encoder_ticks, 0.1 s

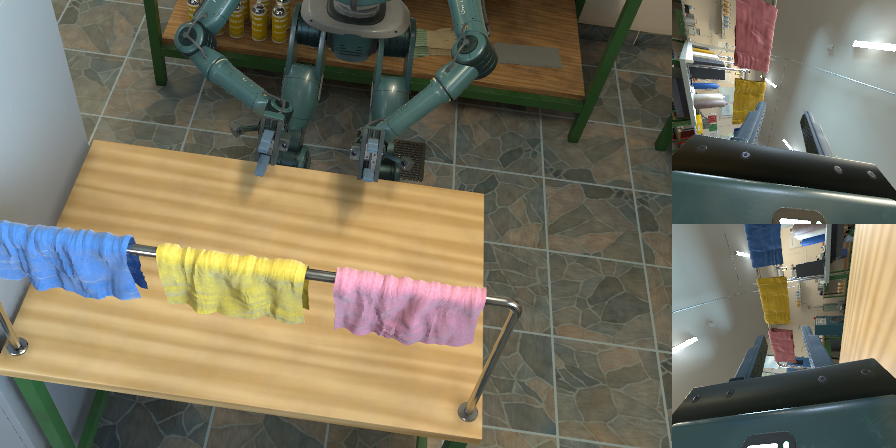R joints 47 32 -70 93 -58 -59 10, 636 -144 955, 96 -2 28, 28 -9 -96, 49. L joints 86 14 -124 74 -38 -88 46, 672 87 1027, 82 0 57, -57 1 82, 49. Torso joints 334. Base. Camera 1755 58 2210, -61 -2 -79, -11 99 7
2579,2409,1254,3102,1393,1373,2158,49,3029,2208,635,2885,1611,1046,2569,49,334,0,0,2048

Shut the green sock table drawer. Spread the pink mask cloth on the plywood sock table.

2671,2369,1135,3049,1427,1312,2242,49,3029,2208,635,2885,1611,1046,2569,49,334,0,0,2048
